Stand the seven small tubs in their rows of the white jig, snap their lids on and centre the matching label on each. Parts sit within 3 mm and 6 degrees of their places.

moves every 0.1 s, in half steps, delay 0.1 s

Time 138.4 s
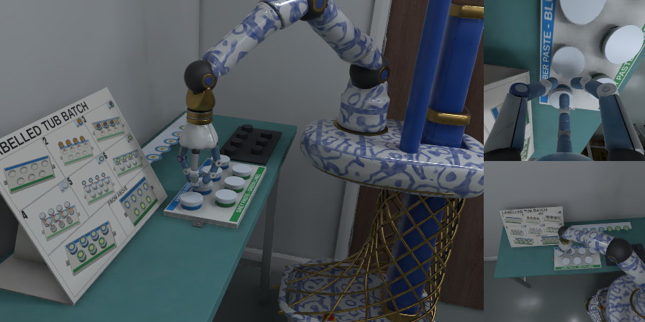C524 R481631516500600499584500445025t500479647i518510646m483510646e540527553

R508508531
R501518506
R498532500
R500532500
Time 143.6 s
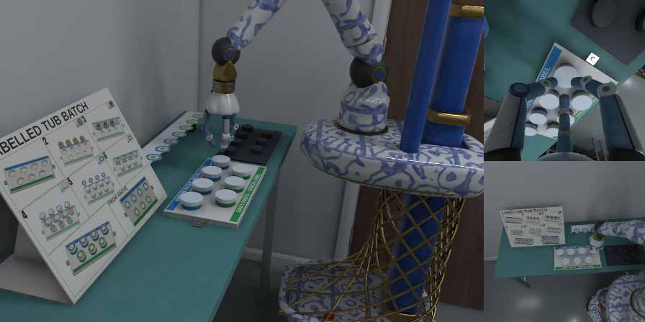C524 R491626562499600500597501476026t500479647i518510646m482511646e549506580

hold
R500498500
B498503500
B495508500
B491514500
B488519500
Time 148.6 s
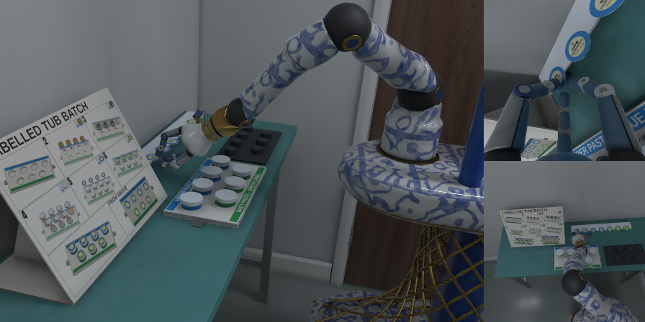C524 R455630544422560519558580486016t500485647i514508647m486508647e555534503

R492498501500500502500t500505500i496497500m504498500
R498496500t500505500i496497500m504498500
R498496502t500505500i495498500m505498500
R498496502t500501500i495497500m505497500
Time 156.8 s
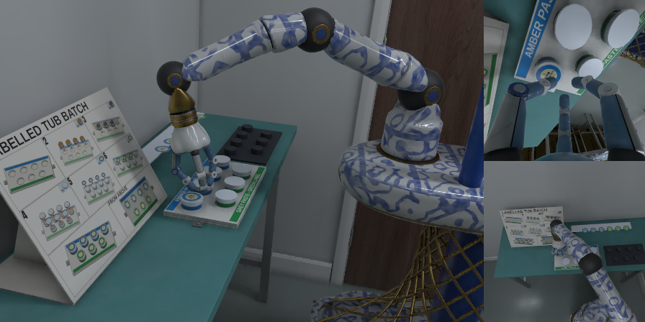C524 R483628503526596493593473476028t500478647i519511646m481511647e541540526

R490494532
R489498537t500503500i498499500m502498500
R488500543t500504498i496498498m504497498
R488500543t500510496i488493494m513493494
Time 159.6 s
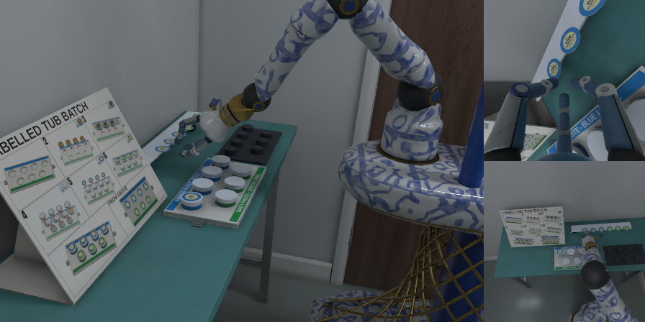C524 R467627557426564518563577485022t500481646i516509646m484509646e556521521

R486510503501500504500
R473518507501500508500
R467518508501500508500
R467512508501500508500t500502500i498499500m502499500e478528500
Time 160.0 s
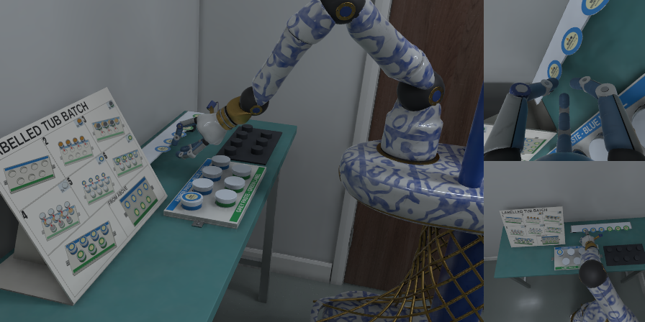C524 R464629558424562518560578485022t500481646i516509646m484509646e553524520

R473506507501500506500t500504500i496498500m504498500e482520503
R482504503t500504500e490512502
R490500502500500502500t500504500i496498500m504498500e494506503
R496498503t500504500i496498500m504498500
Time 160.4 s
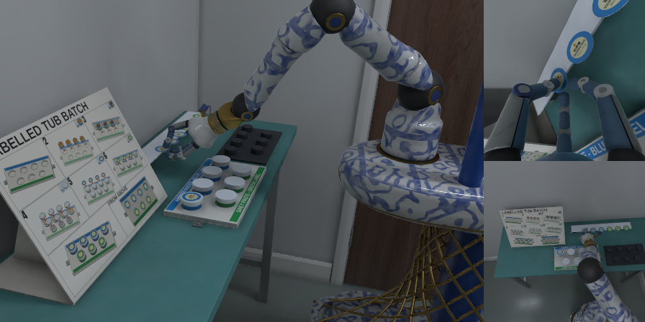C524 R458631559422559519557581486016t500484646i514508646m486508646e549529521

R498496500t500504500i496497500m504498500
R498496500t500504500i496497500m504498500
R498496500t500504500i496497500m504497500
R498496500t500504500i496497500m504497500
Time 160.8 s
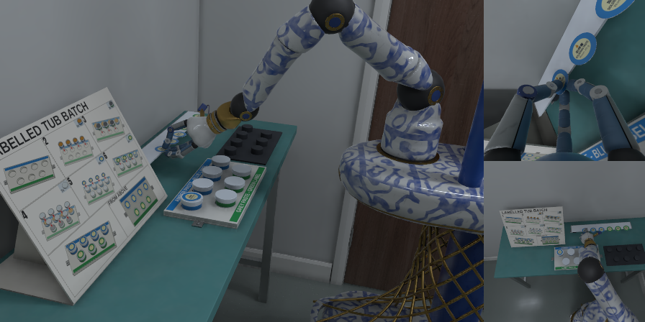C524 R457630559421559519557581486006t500489646i509505647m491506647e549529521

R498494500t500499500i495497500m505497500
R500492500t500506497i492495495m508496495
R500482500t500518489i479488483m521488483
R502472500t500528481i468481468m531482469
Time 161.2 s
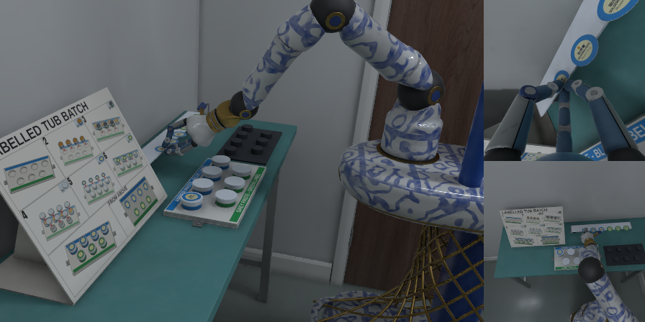C524 R457629559421559519557581486001t500490647i507504648m494504647e550528521

R502462500t500527480i466478464m533479465
R506450499t500525481i466476463m534476464
R512440498t500522483
R514462497i466476464m533476465
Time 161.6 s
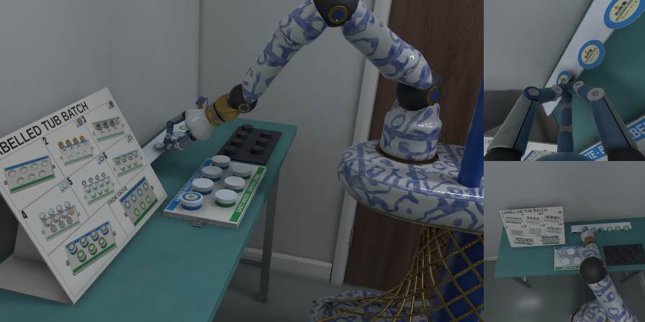C524 R456623559421559519557581486000t500498643i505507647m496507646e553523522

R504482499
hold
hold
hold
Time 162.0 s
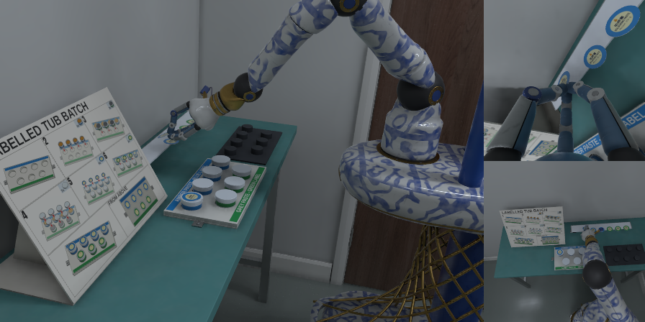C524 R458618559421559519557581486000t500498643i505507647m496507646e556519523

R517506462500500498500
R536512422499500494500
R543514406498500488500
R544516408497500484500
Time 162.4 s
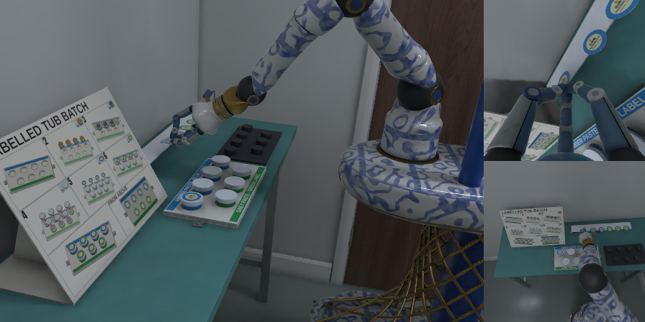C524 R462619551422560519559580486000t500498643i505507647m496507646e559519516

R544516410497502482500
R544516412494502481500
R547520428494500481500
R550526450496498480500
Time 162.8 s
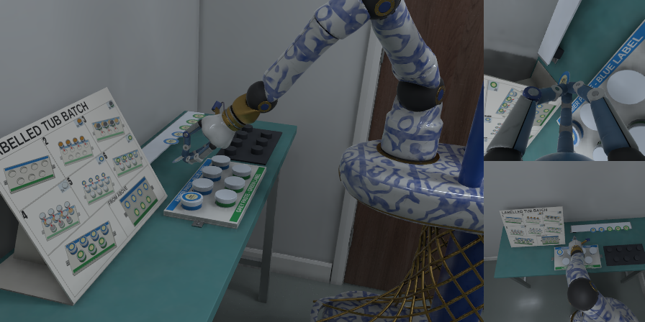C524 R472623530431570517568571483000t500498643i505507647m496507646e569518505

R545526469497500482500
R534520485495500483500
R517512495494500477500
R504506501492500471500
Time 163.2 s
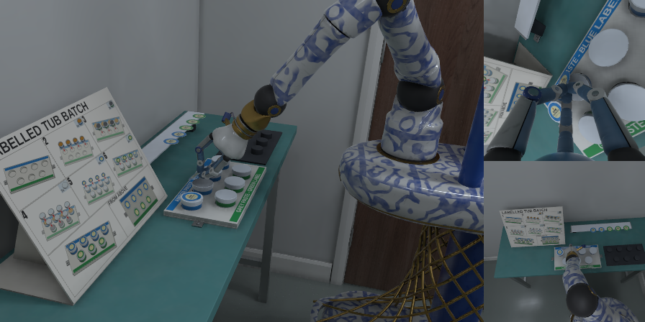C524 R482629522441579514577561481000t500498643i505507647m496507646e571516505

R498502500492500467500
R496500503491498465500
R494498503491498465500
R494500503491500465500
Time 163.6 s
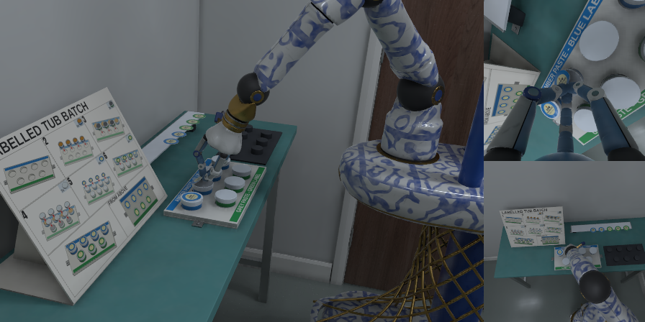C524 R484630522461592510589540478000t500498643i505507647m496507646e565514518

R496502503491500465500
R498504502490500469500
R498504500491500473500
R498504500494500477500
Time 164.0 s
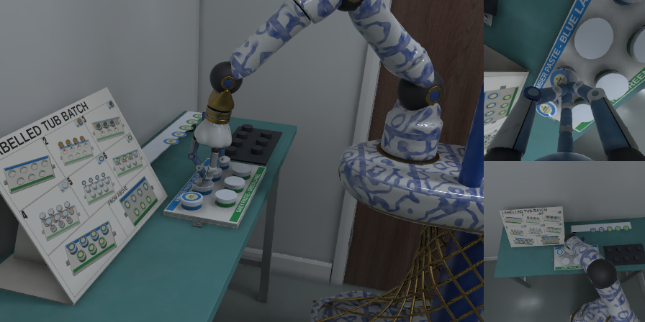C524 R484631522486599504596515476000t500498643i505507647m496507646e556518527

R498502500495500487500
hold
hold
hold
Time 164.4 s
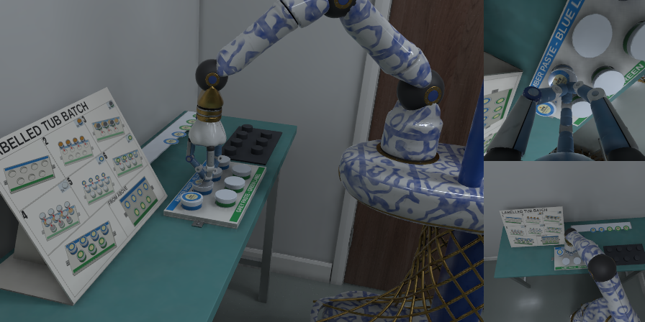C524 R484632522497600500597503476000t500498643i505507647m496507646e552521530

R502502502498500488500
R504504501496502476500
R500506500493502475500
R498506500493500475500
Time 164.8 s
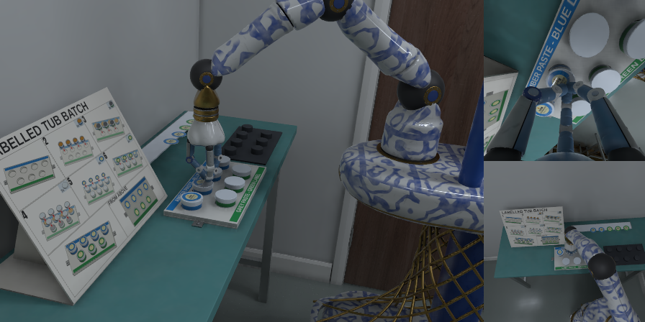C524 R485632522505600499597495476000t500498643i505507647m496507646e549524531

R496508501493500473500
R494510501493500475500
R496508503497500484500
hold
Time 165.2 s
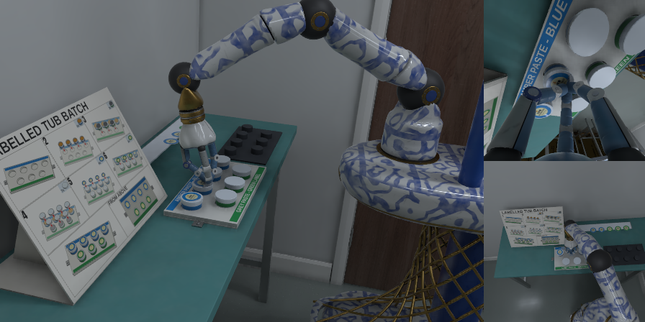C524 R484633522525597494594475476000t500498642i505507647m496507646e542536534

hold
hold
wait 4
Ri466476464
hold
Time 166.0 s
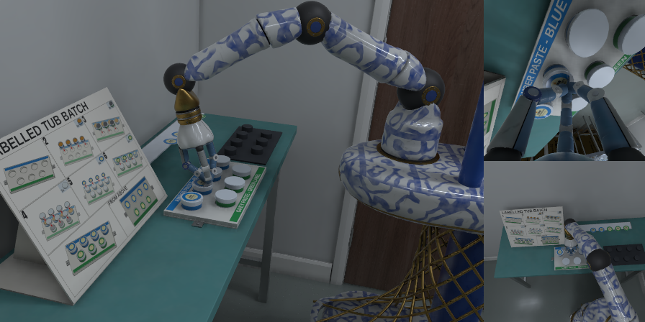C524 R484634522527596493593472476000t500499642i505507647m496507646e541537534

hold
hold
hold
hold
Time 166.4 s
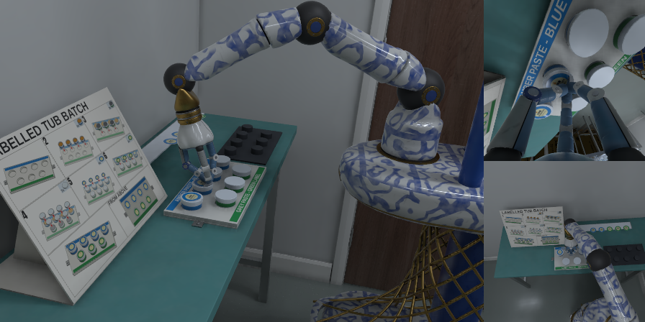C524 R484634522527596493593472476000t500499642i505507647m496507646e541537534

hold
hold
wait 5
R500506500t500520485i467477466m532477467
R502508500t500509493i479484480m521484481
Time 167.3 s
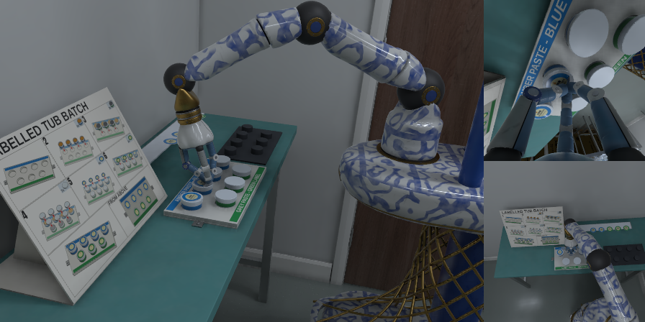C524 R484634522527596493593472476000t500499642i505507647m496507646e541537534

Rt500491502i500496495m499496496
R504508499t500480505i513504500m487504501
R504506499t500479505i513504501m486504501
R506504499t500479506i515506503m488504502
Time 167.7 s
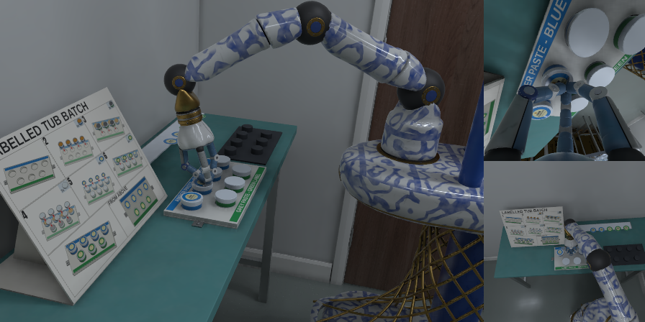C524 R485634522527596493593472476001t500493642i506506644m492507645e541537534

Rt500479507i515506503m491503502
R504504501t500478508i515506503m496501501
R506504501500500500500t500477508i516507503m499500500
R506504501t500477508i508504502
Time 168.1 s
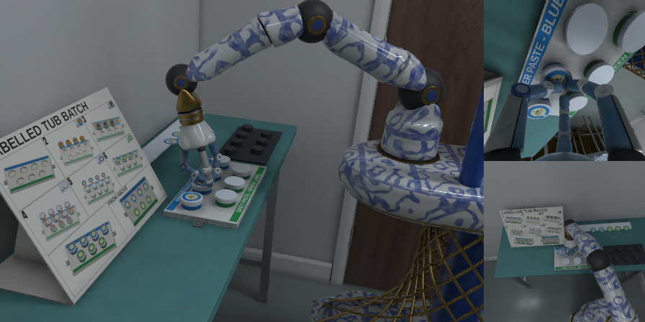C524 R486634521527596493593472476021t500486642i517510646m480511647e541536534

R504506501t500477507i498499500
R504506501t500478507i495498500m501500500e502498491
R504506501t500478506i495498499
R506506501
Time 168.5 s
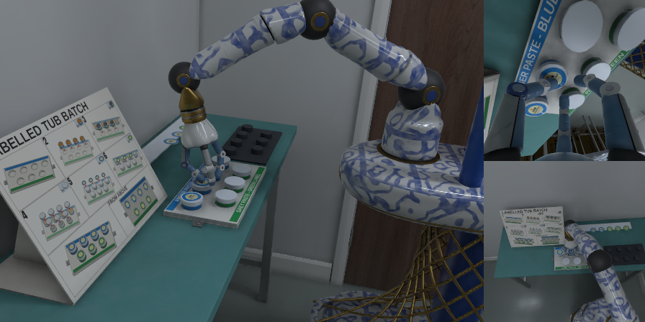C524 R487632521526596493593473477030t500479645i522512647m480511647e542534533

R506504501t500481505
R506498501t500483505
R506490501t500486504
R504486501500500500500t500498501i498499500m502499500
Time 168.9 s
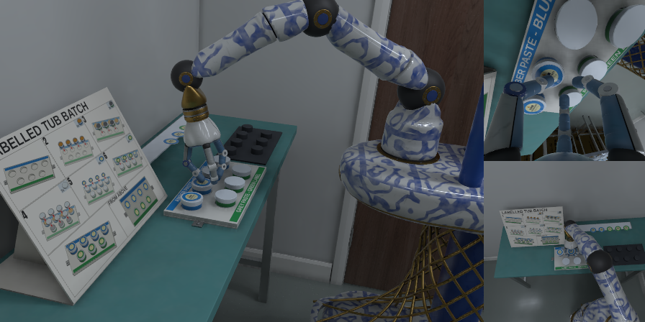C524 R488631521526596493593473477033t500471648i520511647m481511647e544532533

R500488510501500508500t500512498i497498500
R496492521505500517500t500516497m502499500
R492496534506500523500t500508497i499500499
R487498541507500525500t500508497i493496497m507496497
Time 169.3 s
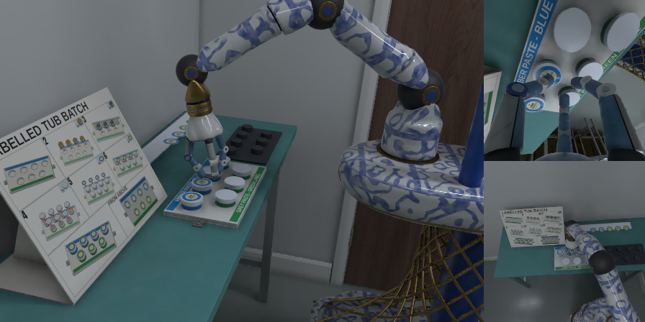C524 R488629524520598495595479476027t500476648i517510647m483510647e547527533

R487498549507500527500t500503499i499500500m501500500e526464528
R486496554508500531500m499500500e528462540
R484496554508500533500e527464538
R483498552508500533500i502501501e526468530
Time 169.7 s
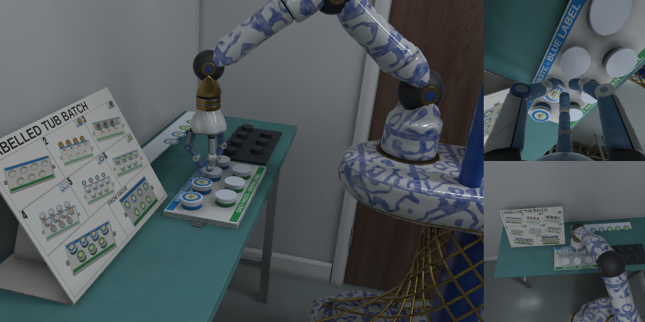C524 R484629534499600500597501475019t500481646i515509646m485509646e552519539

R483498552509500535500e527472523
R484498554509500535500e526476518
R486498554509500535500e520482510
R486500554509500535500e514486501
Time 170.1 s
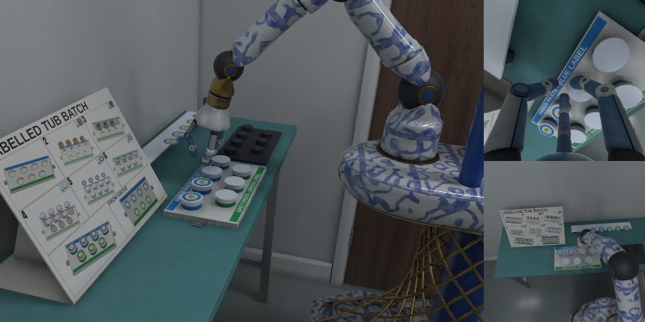C524 R480628546474596506593527476022t500481646i516510647m484509646e558513545

R484500554509500535500
R484500554508500533500
R484500554508500533500
R484500554508500531500
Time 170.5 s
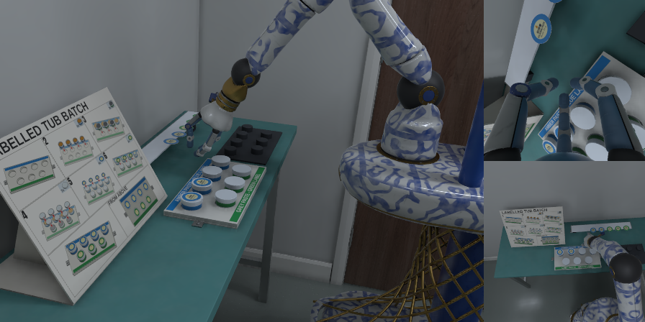C524 R476628558450586512583551479022t500481646i517510647m484509646e560512544

R487502547510500529500
R489502541509500527500
R491500530507500525500
R494500522506502521500
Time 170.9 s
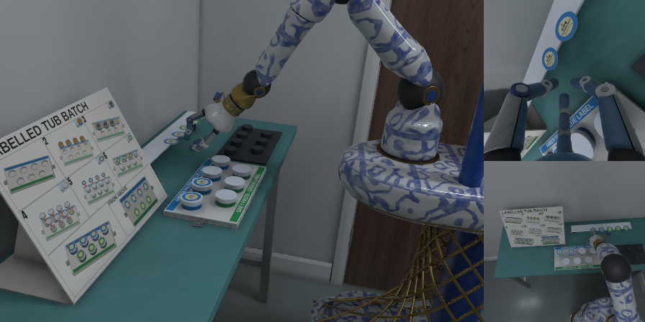C524 R472627569433572516570569483022t500481646i517510647m483509646e556515537

R496500513505502513500
hold
hold
hold
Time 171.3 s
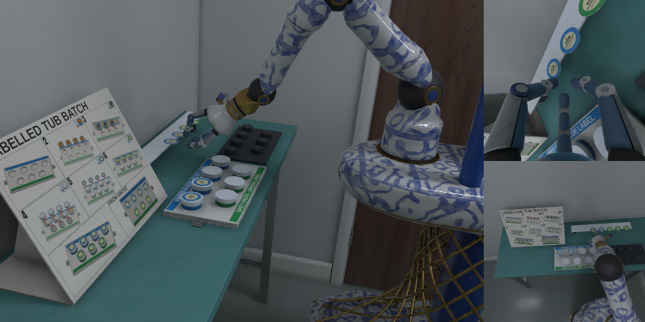C524 R471627572426564518562577485022t500481646i517510647m484509646e554518534

R486510503501500504500
R472520505501500508500
R467520506501500508500
R467512506501500508500t500502500i497498500m502499500e478528504
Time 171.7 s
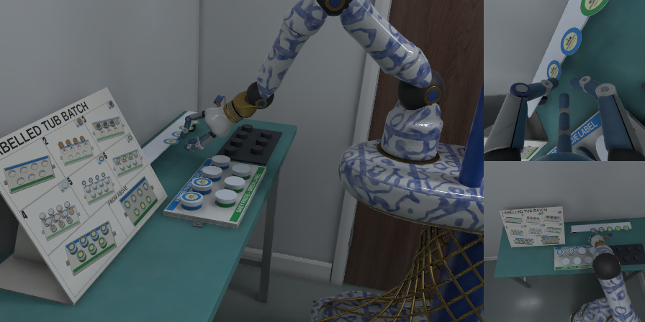C524 R468629573424562519560578485022t500481646i517510647m484509646e551522533

R473506507501500506500t500504500i496497500m504498500
R481502506i495497500
R490498502t500504500i495497500m504498500
R496496501t500504500i495497499m504498500
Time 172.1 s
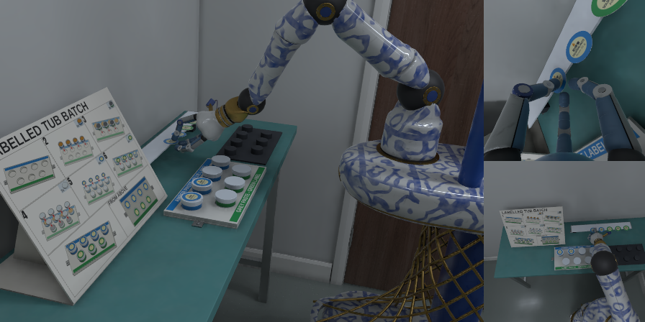C524 R462631574422559519557581486015t500484646i513507647m486508646e548526534

R498496500t500504500i495497499m504498500
Rt500504500i495497500m504498500
R498498500t500504500m504498500
R498496500t500499500i496498500m504497500
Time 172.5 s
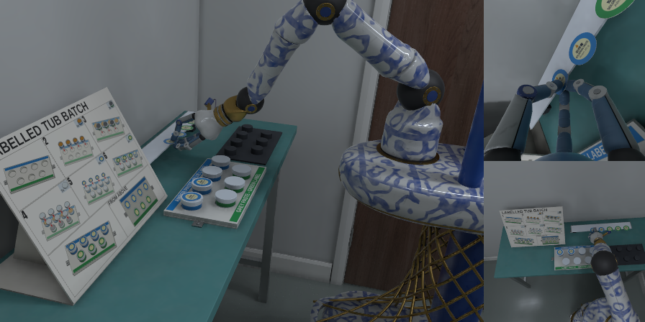C524 R461630574421559519557581486005t500489646i508504647m490505647e548526535

R498494500t500499500m505497500
R498492500t500506497i492495495m507496496
R500484500t500519490i478487483m521488484
R502472500t500528481i467481468m531482469
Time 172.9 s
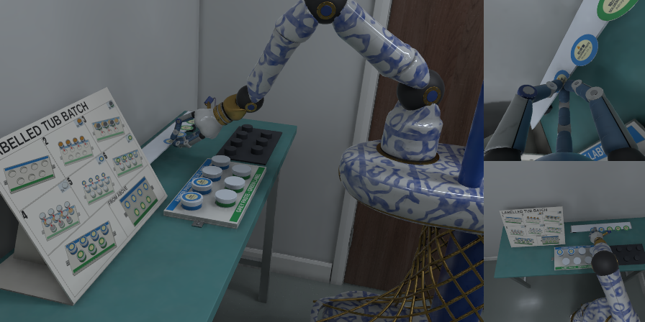C524 R461629574422559519557581486002t500489647i507504648m494504648e548525535

R504462499t500528479i465478463m533479464
R506450499t500525481i465476463m534477464
R512440498t500523483
R512464498
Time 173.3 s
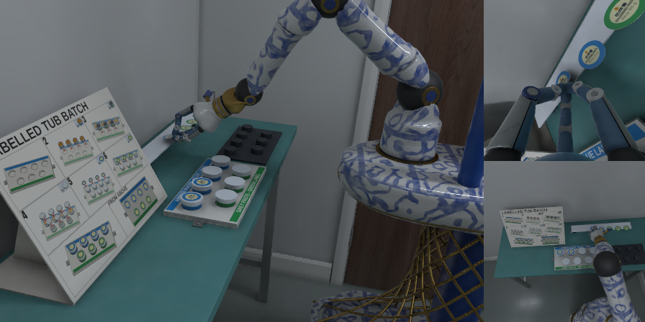C524 R461623574422559519557581486000t500497643i505506647m495506646e552521535

R504482499
hold
R500500500
hold
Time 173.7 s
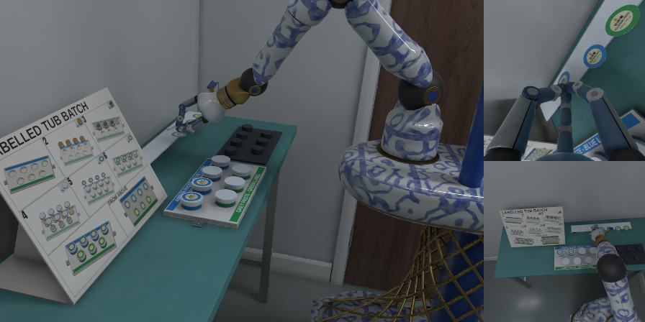C524 R462618574421559519557581486000t500497643i505506647m495506646e555517535

R505500495
R522506465500500498500
R538510434499500494500e521492441
R548512418498500490500
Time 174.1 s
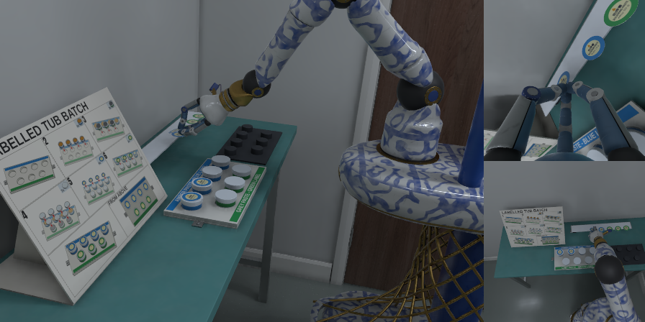C524 R466619569422560519558580486000t500497643i505506647m495506646e556516533

R550512417497500484500
R550514419496500480500
R550516421496500480500
R553522437494500481500
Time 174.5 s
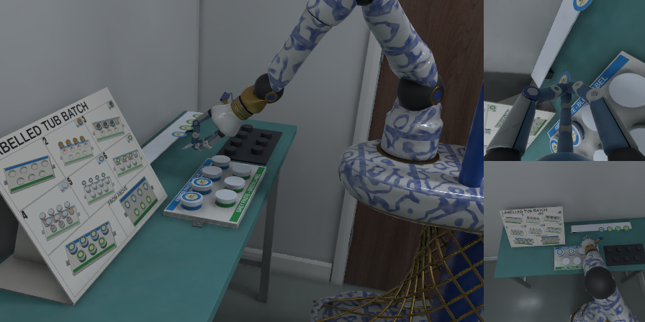C524 R477622550429569517567573484000t500497643i505506647m495506646e564513521

R553526457494500481500
R542524476497500482500
R532520486497500482500
R517514495494500477500
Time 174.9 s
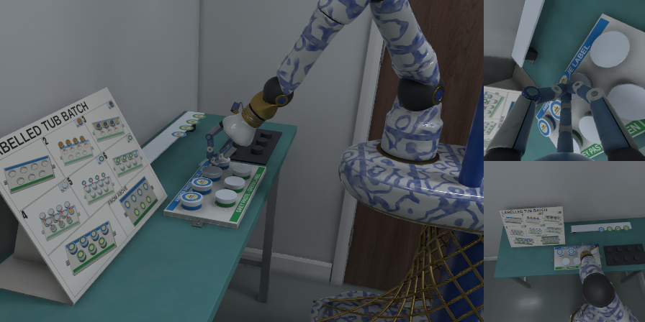C524 R487628542439578515576563482000t500497643i505506647m495506646e569511517

R504506501492500471500
R496500503492500467500
R496498503491500465500
R496498503491500465500
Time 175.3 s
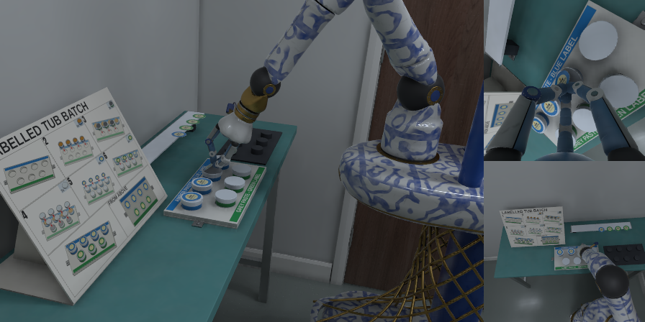C524 R489630541458590511588543478000t500497643i505506647m495506646e566509529

R496500501491498465500
R496502501491498465500
R496504503490500467500
R496504503491500473500
